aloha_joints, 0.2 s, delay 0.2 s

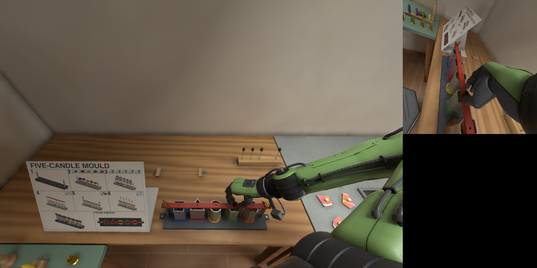R joints -54 101 132 -17 74, 322 -247 925, -2 8 -100, 80 60 4, 16, tips 14 32 124, 24 64 126, 7 62 124, -10 38 61. Torso joints 760. Base. Camera 127 -31 1520, 67 -27 -69, -37 -93 0
[-0.934, 1.768, 2.310, -0.289, 1.290, 0.17, 0.014, 0.032, 0.124, 0.024, 0.064, 0.126, 0.007, 0.062, 0.124, -0.010, 0.038, 0.061, 0.760, 0.000, 0.000, 0.000]

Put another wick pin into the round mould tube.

[-0.935, 1.768, 2.307, -0.286, 1.289, 0.20, 0.015, 0.030, 0.125, 0.023, 0.064, 0.126, 0.007, 0.064, 0.125, -0.010, 0.040, 0.065, 0.773, 0.000, 0.000, 0.000]
